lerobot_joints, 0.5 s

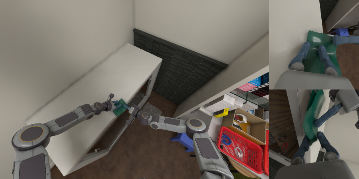R joints 58 27 77 91 -16 22 138, 460 34 941, 66 67 -34, 0 45 89, 16. L joints 91 35 52 88 8 -5 88, 487 97 937, 37 -60 -70, -85 -53 0, 22. Torso joints 576. Base. Head -6 60. Camera 226 -7 1602, 49 -5 -87, -10 -99 0
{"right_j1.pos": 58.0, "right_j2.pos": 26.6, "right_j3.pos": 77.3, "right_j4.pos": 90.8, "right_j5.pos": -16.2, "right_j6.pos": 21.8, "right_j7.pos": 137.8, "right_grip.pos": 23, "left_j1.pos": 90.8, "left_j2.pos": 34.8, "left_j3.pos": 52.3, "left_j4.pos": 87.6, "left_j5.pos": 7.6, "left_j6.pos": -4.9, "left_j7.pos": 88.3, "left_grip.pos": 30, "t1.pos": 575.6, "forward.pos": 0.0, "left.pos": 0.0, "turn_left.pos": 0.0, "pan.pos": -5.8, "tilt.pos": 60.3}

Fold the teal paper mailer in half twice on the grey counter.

{"right_j1.pos": 58.1, "right_j2.pos": 26.3, "right_j3.pos": 77.4, "right_j4.pos": 90.5, "right_j5.pos": -16.0, "right_j6.pos": 21.8, "right_j7.pos": 137.9, "right_grip.pos": 19, "left_j1.pos": 90.8, "left_j2.pos": 34.8, "left_j3.pos": 52.3, "left_j4.pos": 87.5, "left_j5.pos": 7.5, "left_j6.pos": -4.9, "left_j7.pos": 88.3, "left_grip.pos": 30, "t1.pos": 575.5, "forward.pos": 0.1, "left.pos": 0.2, "turn_left.pos": 0.0, "pan.pos": -5.9, "tilt.pos": 60.3}
